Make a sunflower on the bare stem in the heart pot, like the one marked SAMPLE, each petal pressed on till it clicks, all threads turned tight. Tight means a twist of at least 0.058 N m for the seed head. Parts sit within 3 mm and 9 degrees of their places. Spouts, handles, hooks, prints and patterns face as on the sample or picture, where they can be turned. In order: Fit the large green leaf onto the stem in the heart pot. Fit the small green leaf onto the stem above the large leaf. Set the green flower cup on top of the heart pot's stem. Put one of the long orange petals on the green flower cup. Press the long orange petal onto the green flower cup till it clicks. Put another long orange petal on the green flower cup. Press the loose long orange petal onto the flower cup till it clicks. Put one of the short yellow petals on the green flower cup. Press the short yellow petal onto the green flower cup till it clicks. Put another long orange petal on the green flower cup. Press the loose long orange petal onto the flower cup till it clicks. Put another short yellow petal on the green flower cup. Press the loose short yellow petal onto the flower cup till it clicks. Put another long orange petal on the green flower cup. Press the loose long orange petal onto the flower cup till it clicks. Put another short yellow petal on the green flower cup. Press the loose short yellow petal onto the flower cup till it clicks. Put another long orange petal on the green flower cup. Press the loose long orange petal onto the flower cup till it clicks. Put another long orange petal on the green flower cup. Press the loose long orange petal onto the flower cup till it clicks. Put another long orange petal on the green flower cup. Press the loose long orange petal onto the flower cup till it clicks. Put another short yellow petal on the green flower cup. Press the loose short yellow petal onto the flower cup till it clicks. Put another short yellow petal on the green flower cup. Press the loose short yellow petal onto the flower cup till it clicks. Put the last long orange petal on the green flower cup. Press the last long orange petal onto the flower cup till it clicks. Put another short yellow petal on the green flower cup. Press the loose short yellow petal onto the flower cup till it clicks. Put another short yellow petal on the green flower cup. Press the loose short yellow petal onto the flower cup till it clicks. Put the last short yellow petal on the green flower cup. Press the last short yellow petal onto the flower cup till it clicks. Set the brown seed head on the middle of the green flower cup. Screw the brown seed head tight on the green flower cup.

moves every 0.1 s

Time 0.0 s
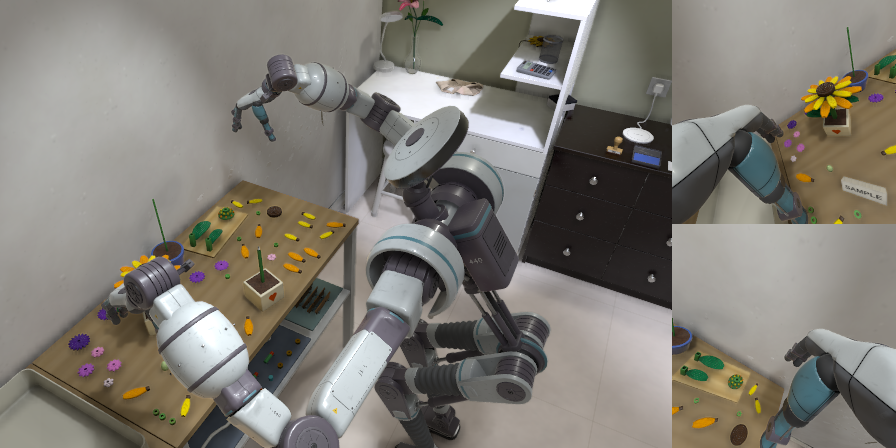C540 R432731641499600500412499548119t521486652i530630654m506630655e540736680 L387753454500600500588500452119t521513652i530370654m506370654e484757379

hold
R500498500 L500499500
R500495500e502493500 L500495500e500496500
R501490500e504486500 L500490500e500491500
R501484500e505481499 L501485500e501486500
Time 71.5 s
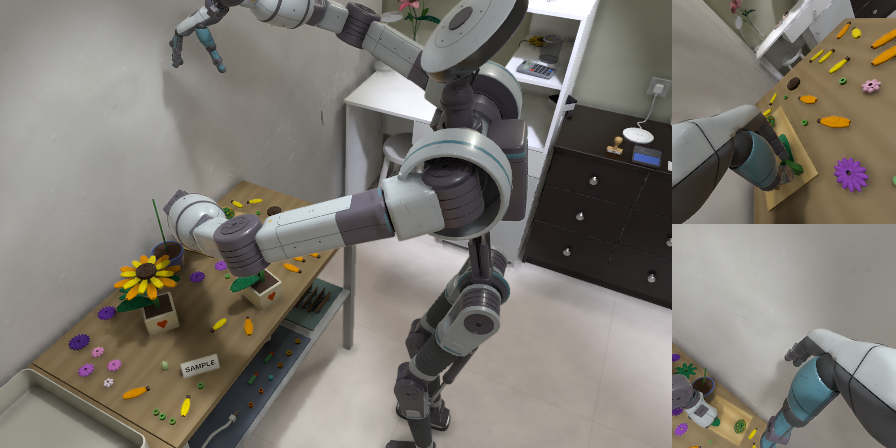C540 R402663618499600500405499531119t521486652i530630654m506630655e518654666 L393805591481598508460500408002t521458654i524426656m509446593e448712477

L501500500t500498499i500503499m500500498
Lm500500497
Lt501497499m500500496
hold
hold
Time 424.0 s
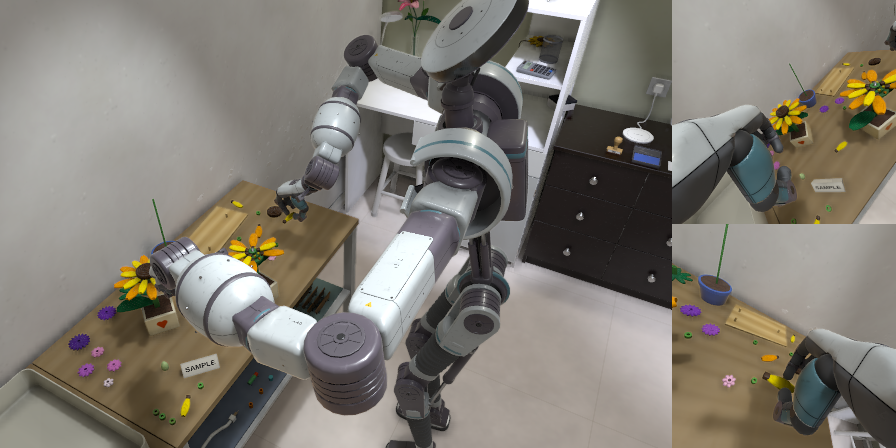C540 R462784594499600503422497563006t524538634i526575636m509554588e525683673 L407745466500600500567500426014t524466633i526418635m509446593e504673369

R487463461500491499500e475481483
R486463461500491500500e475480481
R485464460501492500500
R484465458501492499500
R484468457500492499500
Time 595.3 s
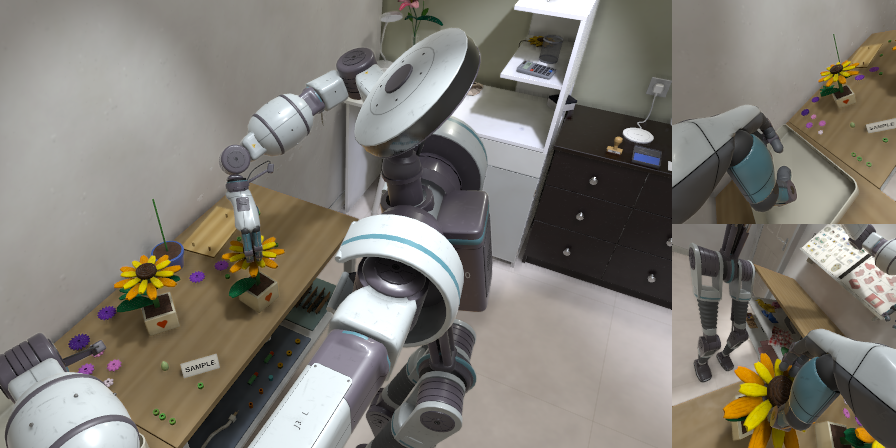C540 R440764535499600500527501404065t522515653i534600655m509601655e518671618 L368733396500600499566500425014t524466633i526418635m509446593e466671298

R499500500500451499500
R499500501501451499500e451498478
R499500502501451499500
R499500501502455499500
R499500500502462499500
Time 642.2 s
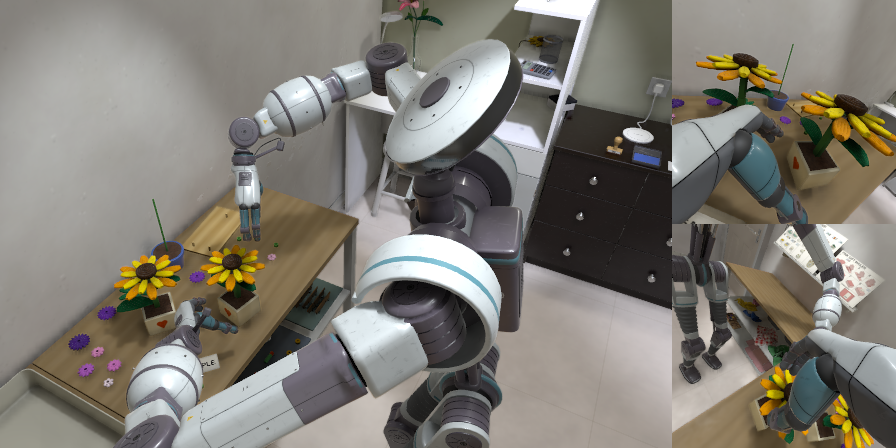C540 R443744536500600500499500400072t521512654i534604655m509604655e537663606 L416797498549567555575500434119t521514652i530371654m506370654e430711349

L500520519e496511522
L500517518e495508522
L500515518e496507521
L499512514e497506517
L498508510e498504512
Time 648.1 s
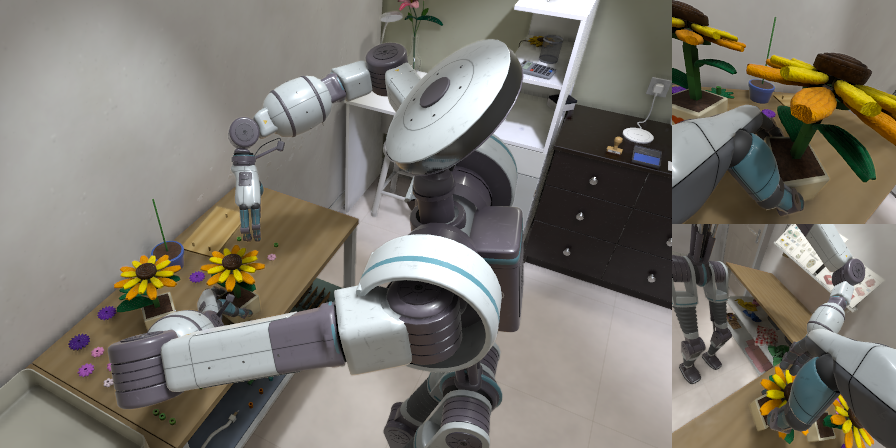C540 R443744536500600500499500400072t521512654i534604655m509604655e537663606 L425809520549567556575500434085t522498653i530392655m506392654e419701386

L498499499500504499500e514539470
L497500497
hold
hold
hold
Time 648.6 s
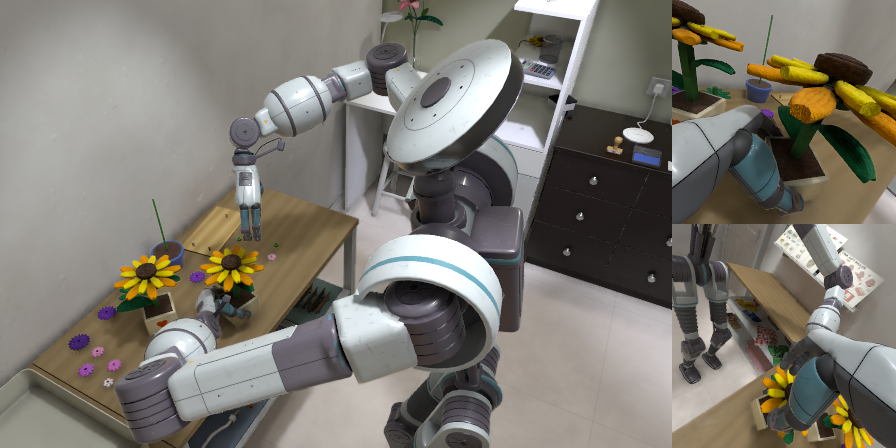C540 R443744536500600500499500400072t521512654i534604655m509604655e537663606 L424809520551567554572500431085t522498653i530392655m506391654e423711378

hold
hold
hold
hold
hold
hold
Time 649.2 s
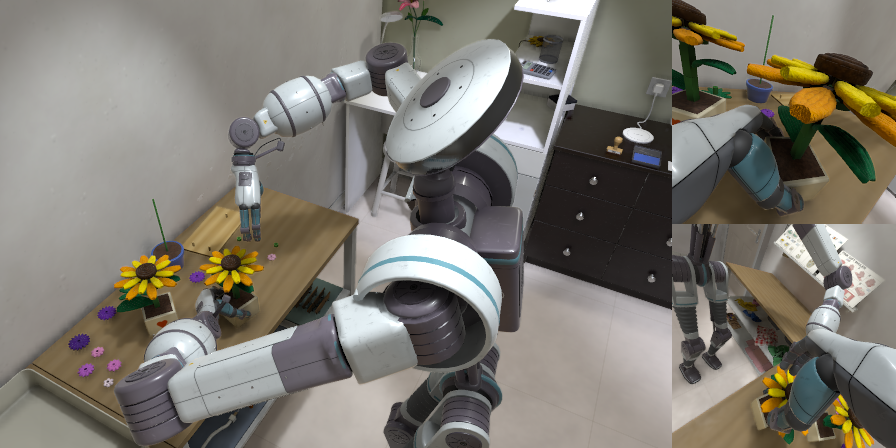C540 R443744536500600500499500400072t521512654i534604655m509604655e537663606 L424809520551567554572500431085t522497653i530392655m506391654e423712377

L503499504500503500500e513531486
L500499502500505500500e527556474
L497501496500504500500e525547478
hold
hold
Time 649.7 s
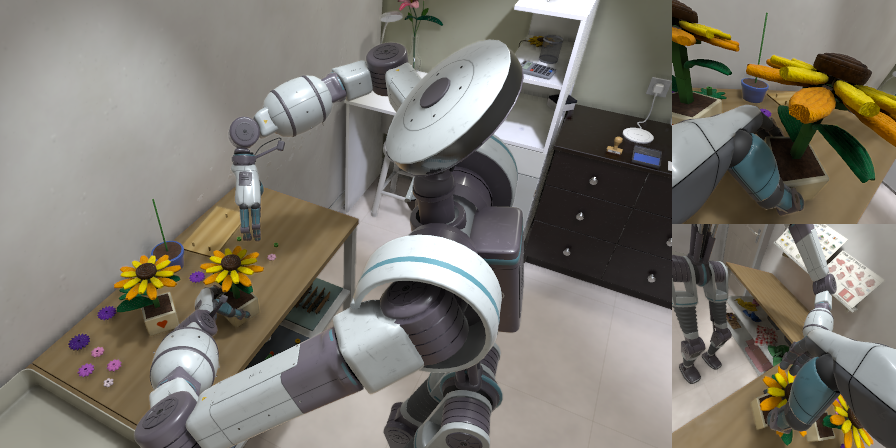C540 R443744536500600500499500400072t521512654i534604655m509604655e537663607 L424809520554567551569500427085t522497653i530392655m506391654e431727370

hold
hold
Le504507498
Le509514495
L500500500e512519494
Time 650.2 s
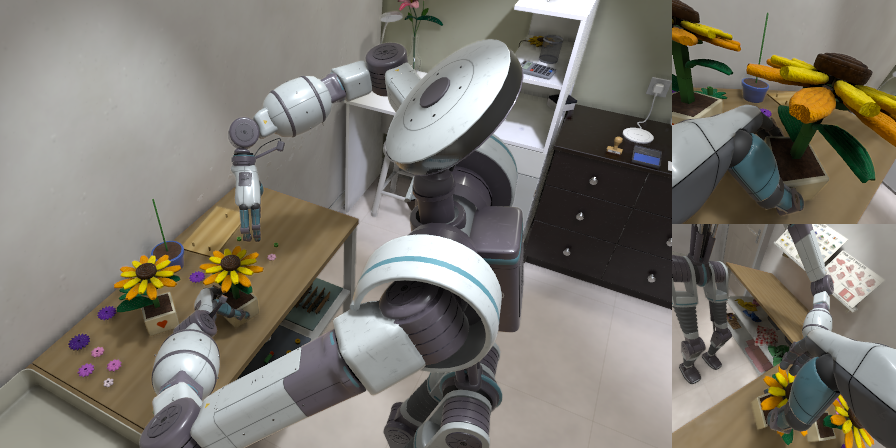C540 R443744535500600500499500400072t521512654i534604655m509604655e537663606 L424809520554567551569500427085t522497653i530392655m506391654e433730369

Le514521495
Le515522495
L500501500
Le506508499
hold
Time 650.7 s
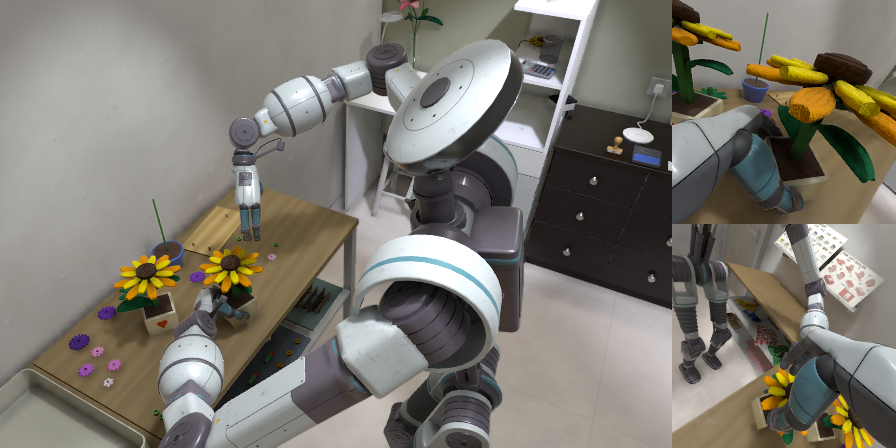C540 R443744535500600500499500400072t521512654i534604655m509604655e537663606 L424809519554567551569500427085t522497653i530392655m506391654e439739367

hold
L501499500
L501498500500499499500
L502498501500497500500
L503497501500495500500
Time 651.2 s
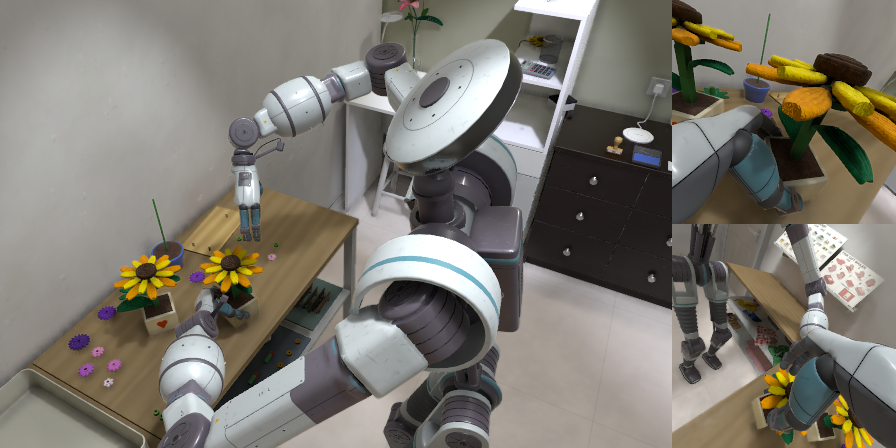C540 R443744536500600500499500400072t521512654i534604655m509604655e537663606 L424809520552567552571500429085t520497653i530392655m506391654e439738366

L504497501500494500500
L505496502500493500500e506507494
L507496503500492500500e516521492
L508497504501490500500t504487501i499510500e529535491
L508498504501488500500
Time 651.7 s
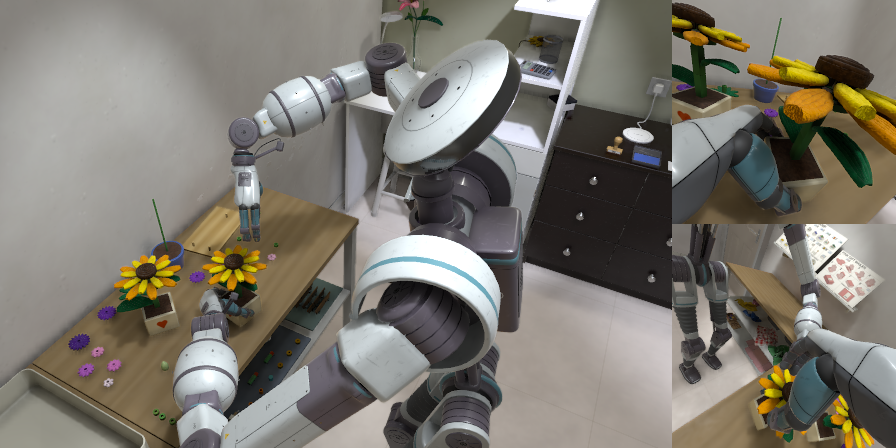C540 R443744535500600500499500400072t521512654i534604655m509604655e537663607 L426808520545567559580499440085t519497653i529392655m505391654e444745363

L509498505501487501500
L510499505500486501500t506487501
L510499505500485501500
L511498506501483501500
L511498507501483500500
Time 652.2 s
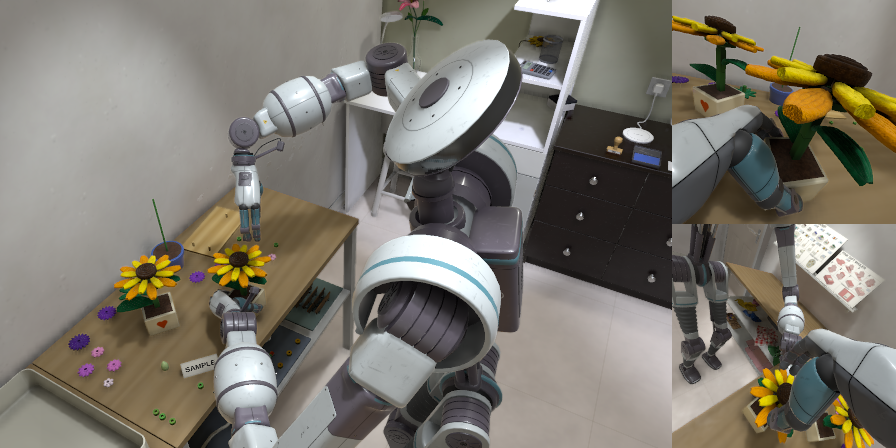C540 R443744536500600500499500400072t521512654i534604655m509604655e537663607 L430808522528567569593500463085t520498653i529392655m505391654e469768363

L511497507500482500500
L511497507500482500500e555533522
L511498506500481500500e555530525
L511496506500481501500
L512496506500481501500
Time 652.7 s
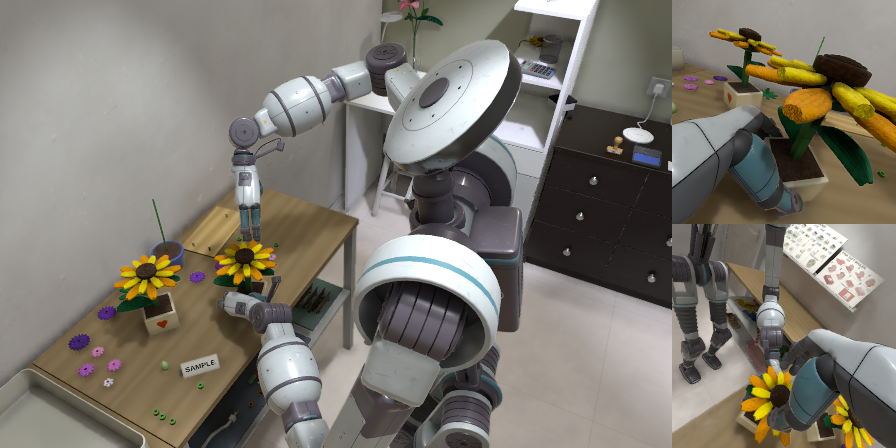C540 R443744536500600500499500400072t521512654i534604655m509604655e537663607 L434808525504567574600500494085t520498653i529392655m505391654e497785374

L512496507500482500500
L512496507500482500500e549513535
L512496508500482500500e538509533
L511496508500482500500e526505529
L511496507500483500500e525503529
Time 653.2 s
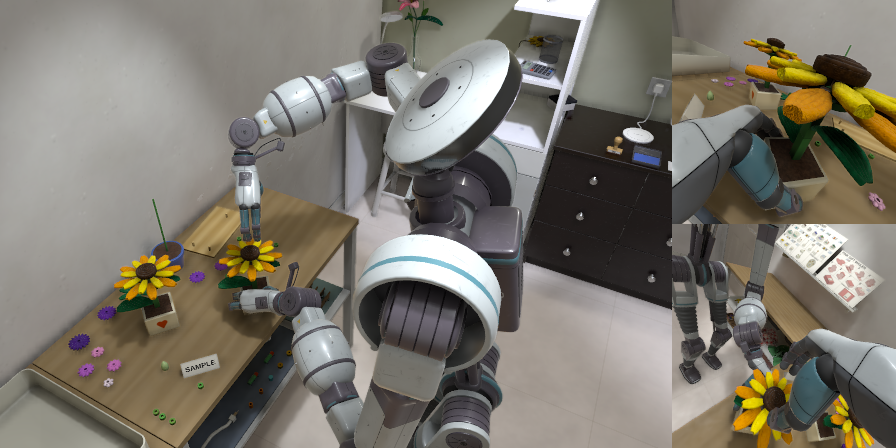C540 R443744536500600500499500400072t521512654i534604655m509604655e537663607 L439808528481567572597500526085t520498653i529392655m505391654e519791389

L510496507500484500500e529502532
L511496507500484500500e528501532
L510496506500485500500e515499526
L509495506500487500500e501498520
L507495506500488500500e492498517
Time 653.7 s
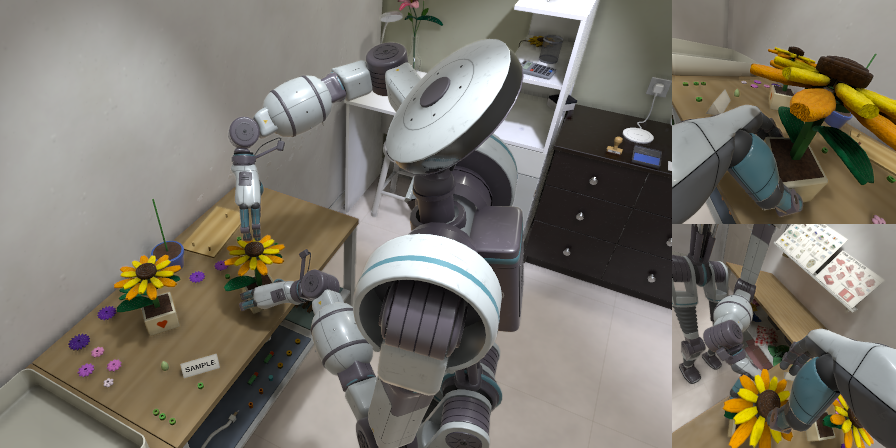C540 R443744536500600500499500400072t521512654i534604655m509604655e537663606 L443808531463567564586500550085t520498653i529392655m505391654e529791403

L507497505500489500500t506487501e490498515
L506497505500491500500e491497514
L505496504500492500500e493497513
L504497503500494500500e494498511
L503498502500495500500e493499508
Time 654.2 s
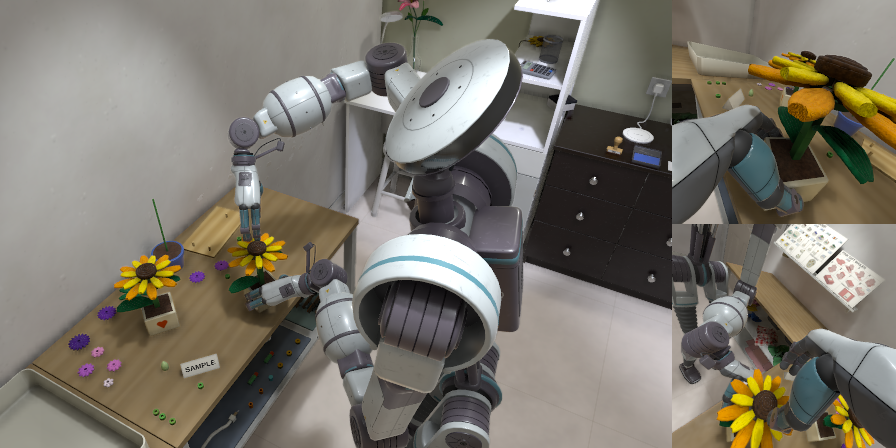C540 R443744536500600500499500400072t521512654i534604655m509604655e537663606 L445808533453567558578500563085t521498653i529392655m505392654e525790409

L502497502500496500500e491498505
L502498501e490498502
L501499500e489499498
L501501499e488499496
Le487499497
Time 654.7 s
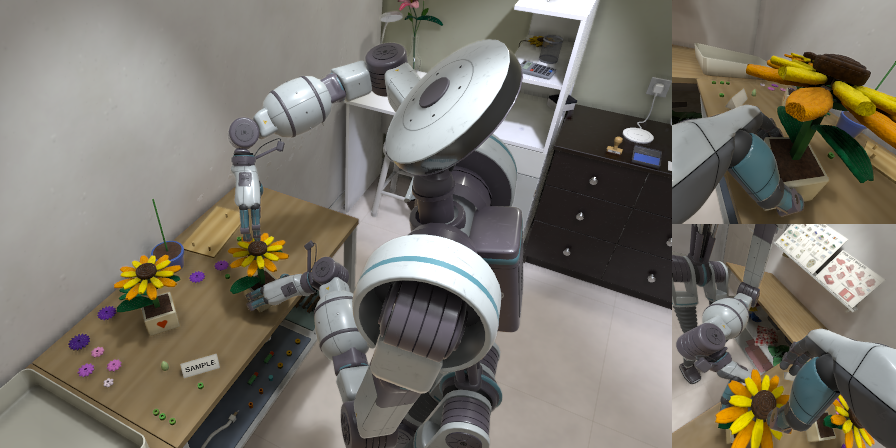C540 R443744536500600500499500400072t521512654i534604655m509604655e537663606 L445808533452567557576500565085t522498653i529392655m505392654e519790410

L500500499e488499497
Lt503486501i501509500m500506500e492499498
hold
hold
hold
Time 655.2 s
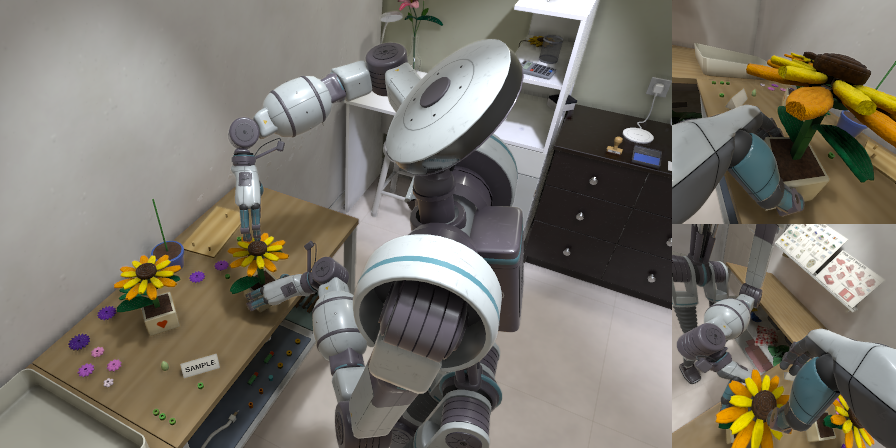C540 R443744536500600500499500400072t521512654i534604655m509604655e537663606 L445809533452567556576501565085t522498653i530392655m505392655e516789409

hold
R500504500
R501510501 L500501500
R501518502
R501522503e498505500 L500501500
R501524502 L500502500t501487501
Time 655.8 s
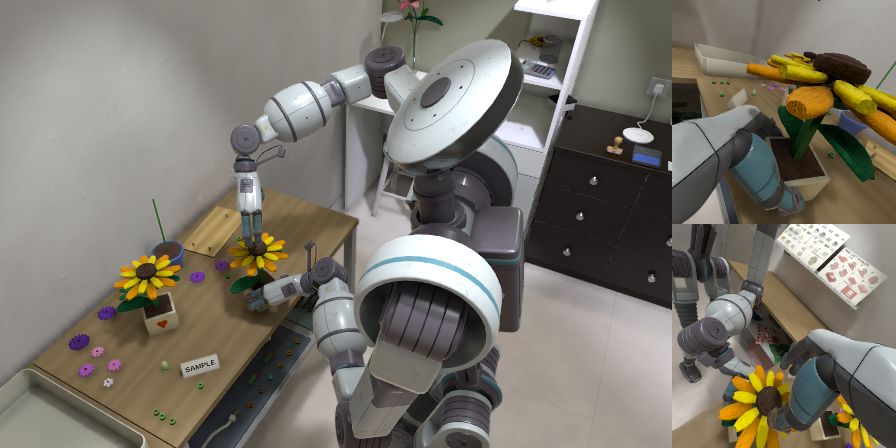C540 R444751536500600500499500400072t521512654i534604655m509604655e536665606 L445809533452567556576501565085t523498653i530392655m505392655e516789409

R500520501
R500515500
R500511500 L500501500
R500506500
Lt500487500
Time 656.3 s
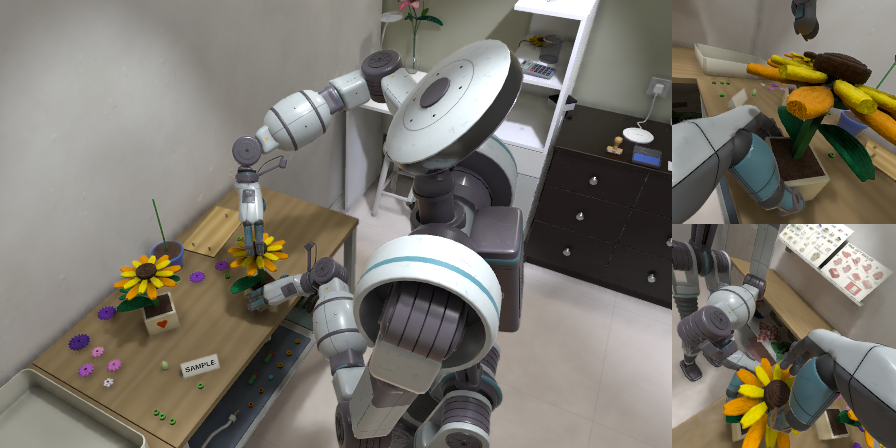C540 R444759537500600500499500400072t521512654i534604655m509604655e535668606 L445809533452567556576501565085t523498653i530392655m505392655e516789409

hold
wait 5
Lt499487501m500506499
R499499499
hold
hold
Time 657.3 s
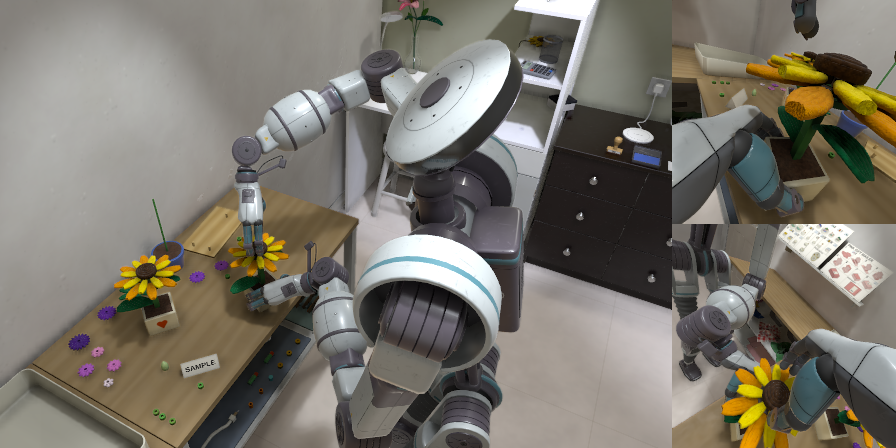C540 R443759536500600500499500400072t521512654i534604655m509604655e535668606 L445809533452567557576500565085t522498653i530392655m506392654e516789409

hold
R500503501
R500506501
R500509500
R500510500
R500510500
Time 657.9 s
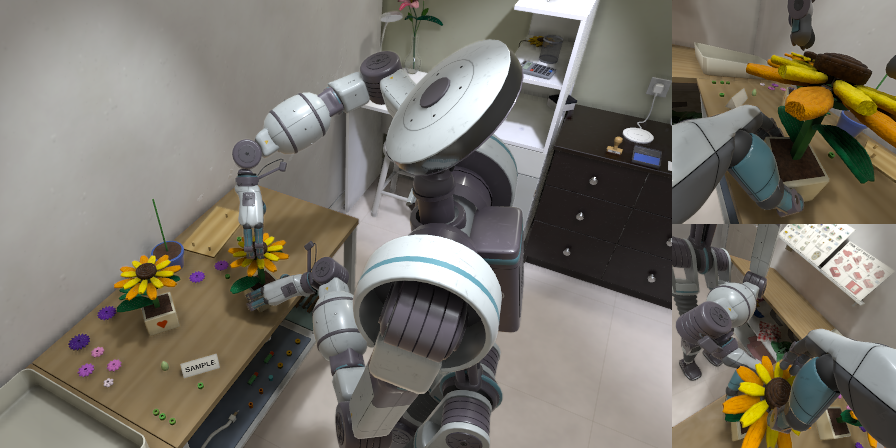C540 R443762536500600500499500400072t521512654i534604655m509604655e534669606 L445809533452567557576500565085t522498653i530392655m506392654e516789409

R500508501
R500504501
R500501500
hold
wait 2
R500502500
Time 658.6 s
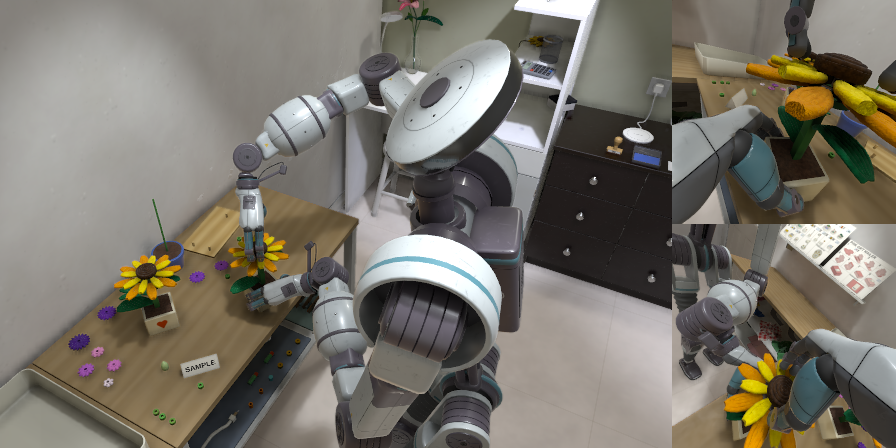C540 R443764536500600500499500400072t521512654i534604655m509604655e534670606 L445809533452567557576500565085t522498653i530392655m506392654e516789409

R500504500
R500504500
R500504501
R500504501
hold
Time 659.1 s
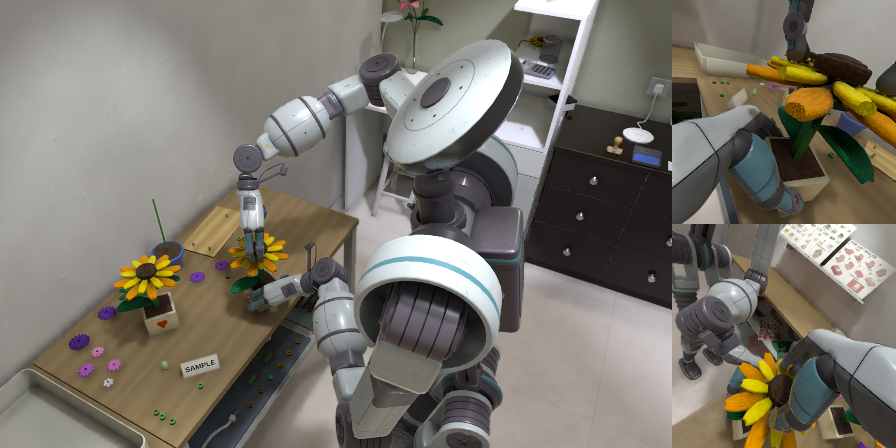C540 R444765536500600500499500400072t521512654i534604655m509605655e534671606 L445809533452567557576500565085t522498653i530392655m506392654e516789409

hold
hold
R499503500500498500500t500500499m500500499
R499502500500496500500
R500502501500496500500
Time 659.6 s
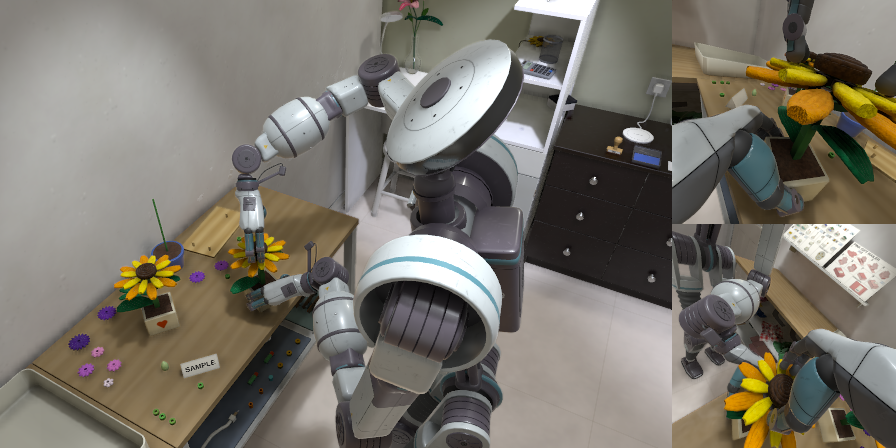C540 R443766536500600500502500400072t522511653i534604655m509604654e533671606 L445809533452567557576500565085t522498653i530392655m506392654e516789409

R500502501500496500500
Rt499500500m500500501
hold
hold
R500501500t500504501i500497500m500497500
R500499500t500505501i500499500m500498500
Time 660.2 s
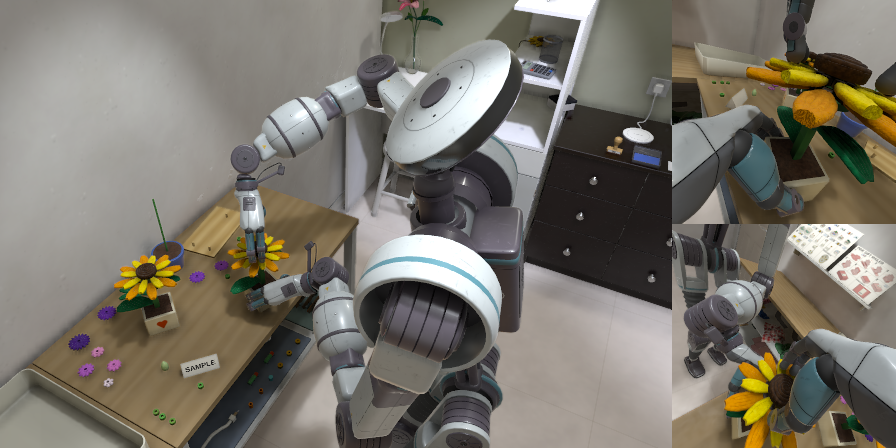C540 R443765536499600500505500400072t521512653i534604655m509604654e532671605 L445809533452567557576500565085t522498653i530392655m506392654e516789409

R500497500t501516499i500494499m500493499
R500497500t502526497i499488499m500488498
R500498500t502526495i499486498m500486497
Rt499491501i500503501m500504501
Rt498486501i501507501
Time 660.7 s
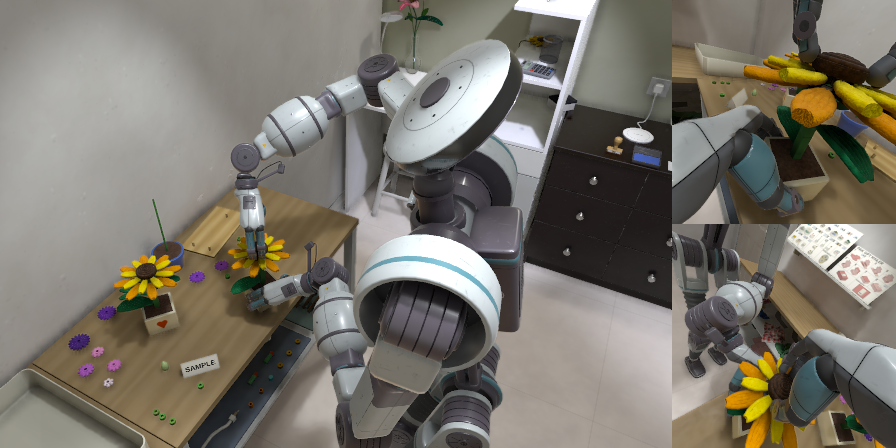C540 R443765537499600500505500400049t522525653i533595654m509595653e533671606 L445809533452567557576500565085t522498653i530392655m506392654e516789409

Rt498485501i501508501m500508502
Rt500494500i500502500m500503501
Rt501500500
Rt501503500m500499500
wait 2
R501501500
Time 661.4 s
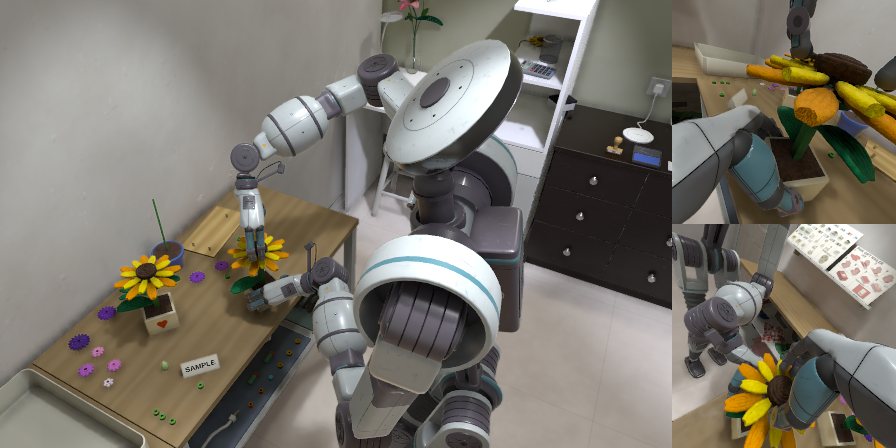C540 R443764536500600500505500400066t522515654i533601655m509601655e533671605 L445809533452567557576500565085t522498653i530392655m506392654e516789409

hold
R500501501
hold
hold
Rt500503500i500497500m500496500
Rt500504500i500495500m500494500
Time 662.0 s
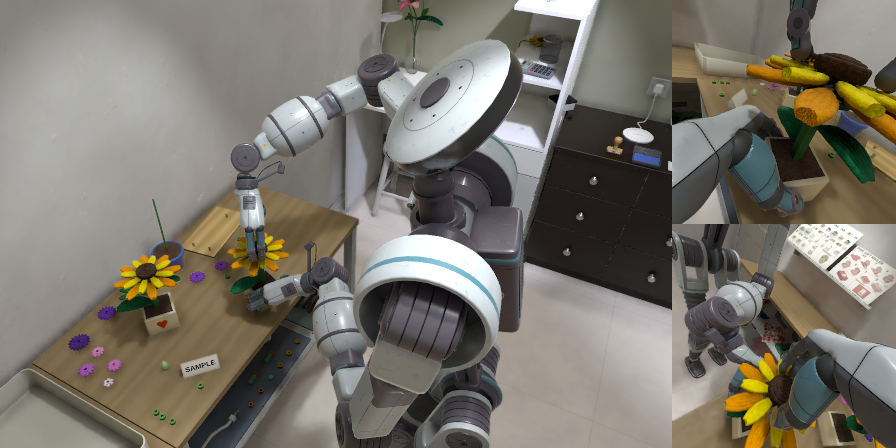C540 R444765537500600500505500400064t522515654i533600655m509600655e533671606 L445809533452567557576500565085t522498653i530392655m506392654e516789409

hold
Rt500504500i500495500m500494500
Rt500504500i500495500m500494500
Rt500504500i500494500m500494500
R500500500t500504499i500494499m500499499
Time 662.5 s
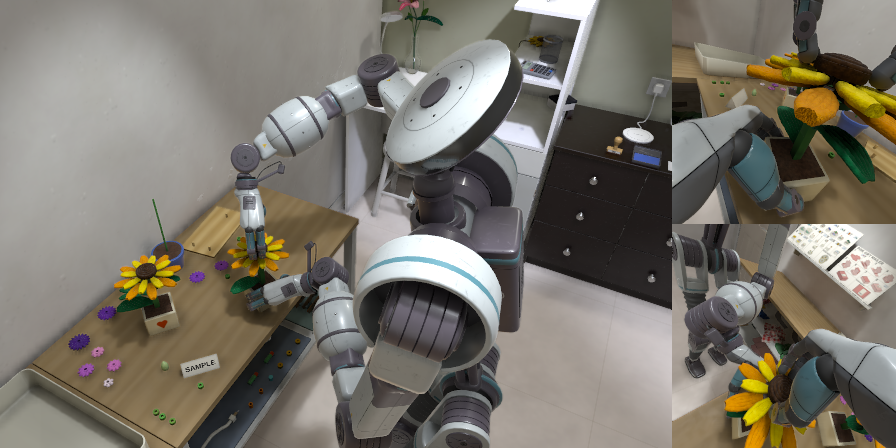C540 R444765537500600500505500400051t522521654i533592655m509592655e533671606 L445809533452567557576500565085t522498653i530392655m506392654e516789409

Rt500500499i500494500
Ri500498500
Rt500504500m500496500
Rt500509499i500498499m500494499
hold
R500500500500502500500t500508499i500497499
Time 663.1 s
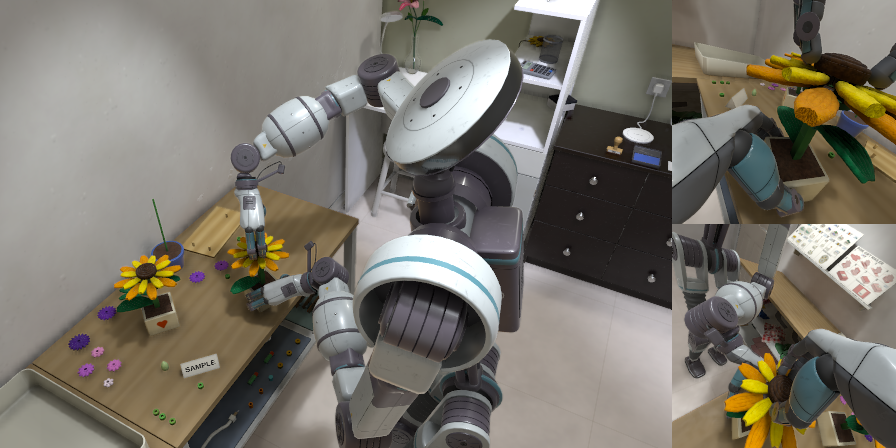C540 R444765537500600500505500400048t522522653i534589654m509591655e533671606 L445809533452567557576500565085t522498653i530392655m506392654e516789409

R500500500500506500500m500495499
R500500500500511500500
R500500500500516500500e512494503
R500500500500518500500
R500500499500519500500
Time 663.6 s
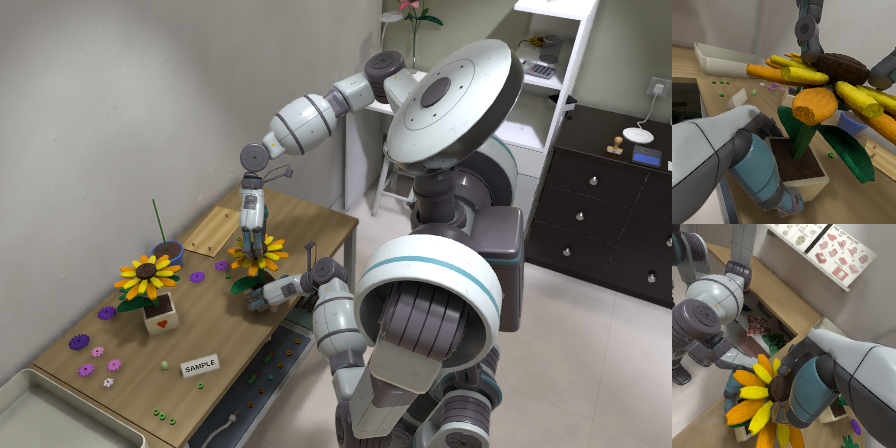C540 R444765536500600500480500402047t521523653i534589654m509591655e538669607 L445809533452567557576500565085t522498653i530392655m506392654e516789409

R500500500500518500500
R500500500500514500500
R500500500500508500500
hold
R500500500500501500500
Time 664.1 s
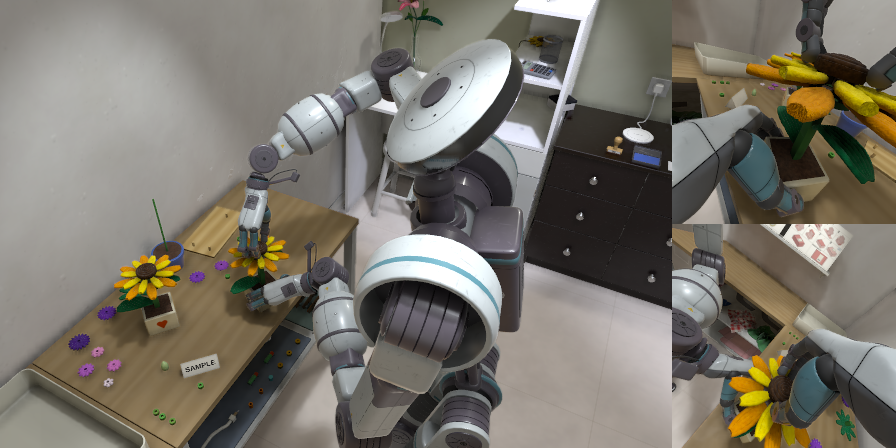C540 R444765536500600500463500407046t521523653i534589654m509591655e542668608 L445809533452567557576500565085t522498653i530392655m506392654e516789409

hold
Rt502507500
Rt501503500i500499500m500498500
Rt499500500i500499500m500499500
Rt500499500i500501500m500501500
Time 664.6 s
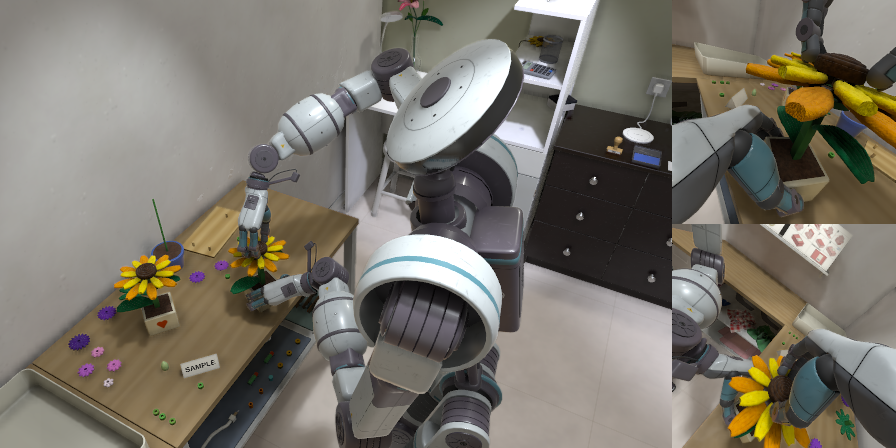C540 R444764536500600500463500407048t521522653i534589654m509591655e543668608 L445809533452567557576500565085t522498653i530392655m506392654e516789409

hold
Rt500499500i500502500m500501500
Rt500499500m500501500
Rt500495500i500505500m500506500
Rt500492499i500509500m500511499
Rt500494500i500509500m500509499
Rt500498500m500503500
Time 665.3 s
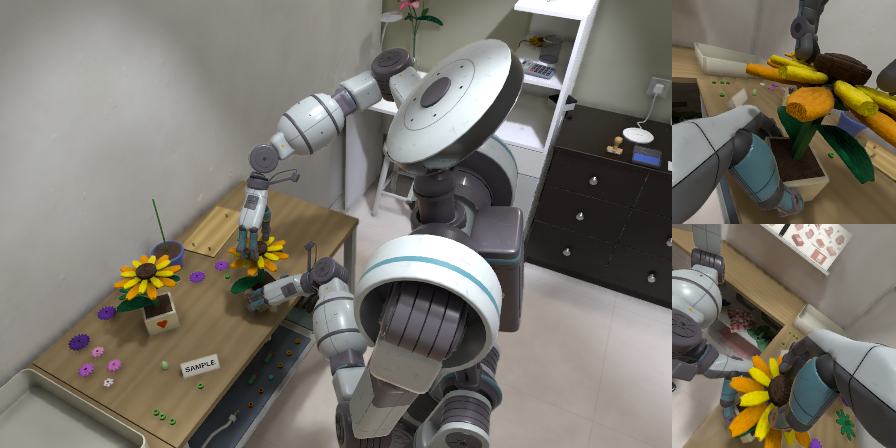C540 R444765536500600500463500407066t521514653i534599654m509602654e543668608 L445809533452567557576500565085t522498653i530392655m506392654e516789409

hold
hold
R499500500500497500500
R500500500500491501500
R500500501500483501500
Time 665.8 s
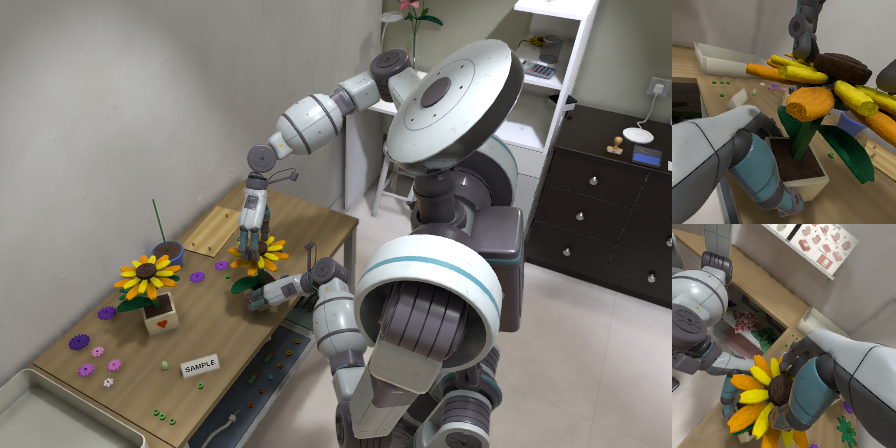C540 R444765536499600500471500404065t521515653i534600654m509601655e542668608 L445809533452567557576500565085t522498653i530392655m506392654e516789409

R500500501500475500500
R499500501500469499500
R499501500500464499500
R499500500500464500500e463500488
R499500501500466500500
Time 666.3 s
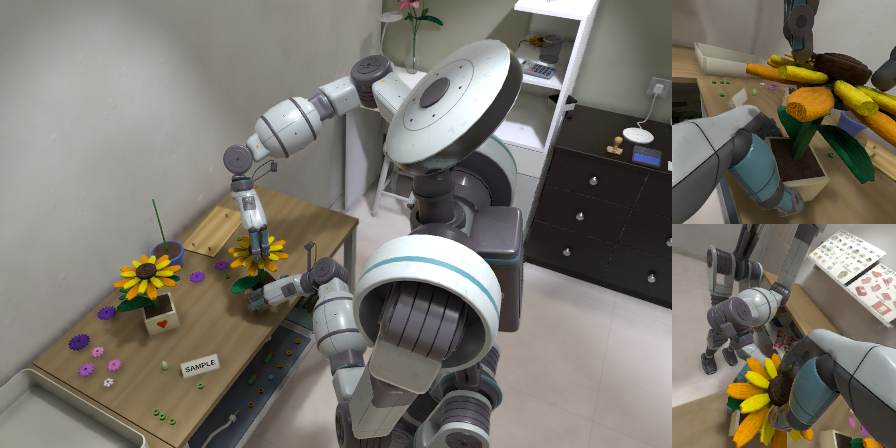C540 R444765537499600499530500404065t521515653i534600654m509601655e528671604 L445809533452567557576500565085t522498653i530392655m506392654e516789409

R499499501501472499500
R499500501501479499500
R500500500501487499500
R500500500500494499500
hold
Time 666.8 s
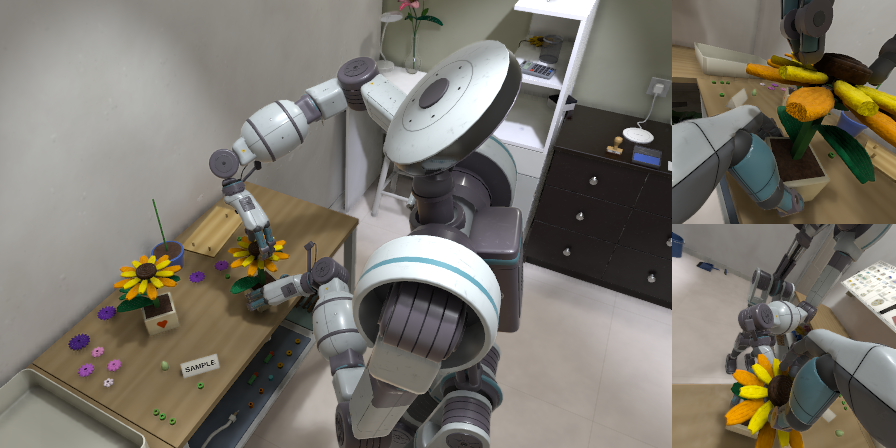C540 R444764537500600500555500416065t521515653i534600654m509601655e519671600 L445809533452567557576500565085t522498653i530392655m506392654e516789409

hold
hold
Rt500505500i500496500m500496500
Rt500507500i500495500m500495500
Ri500495500m500495500
Rt500504500i500495500m500494500
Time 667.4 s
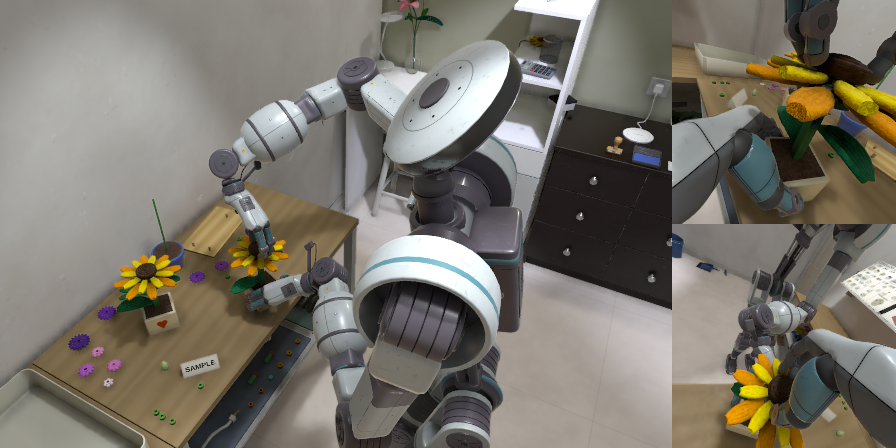C540 R444764537500600500554500416056t521520653i534596654m509596655e518671600 L445809533452567557576500565085t522498653i530392655m506392654e516789409

Rt500499500i500495500m500494500
Ri500496500m500495500
Ri500496500m500499500
Ri500496500
Ri500496500
Rt500504500i499500500m500497499
Rt501508500i499498500m500495499
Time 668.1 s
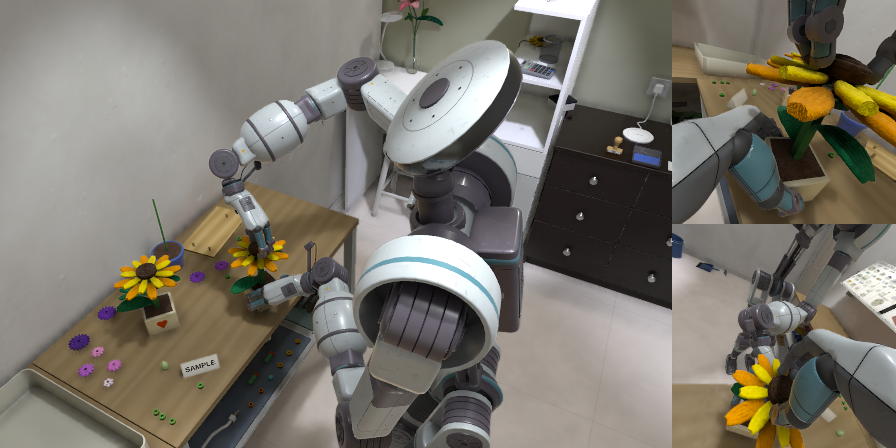C540 R444764537500600500554500416051t521520653i534590655m509592655e518671600 L445809533452567557576500565085t522498653i530392655m506392654e516789409

Rt501508499
R500501500500503500500t501508499i500496499m500494499
R500501500500509500500t500507499i500495499
R500500500500517500500
R500500500501524500500
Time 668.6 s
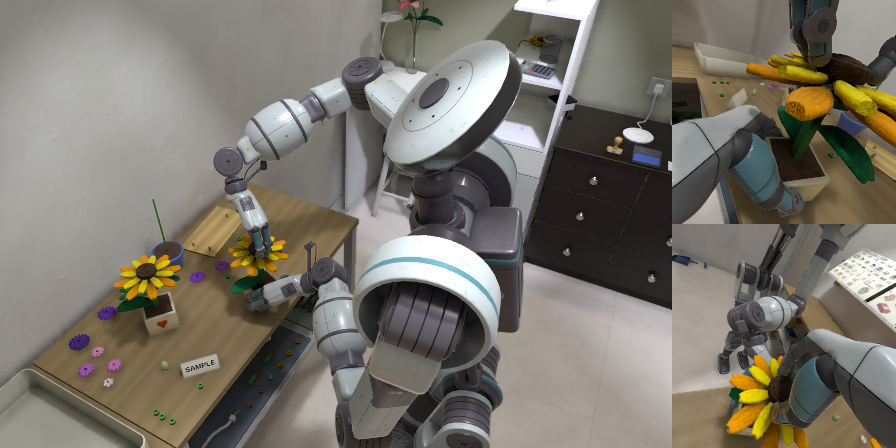C540 R444764537501600500539500408047t521522653i534589654m509590655e522671602 L445809533452567557576500565085t522498653i530392655m506392654e516789409

R500500499501531501500e529497511
R500500500500536501500
R500500500499537501500
R500501500499534501500
R500500500500528501500e526493507
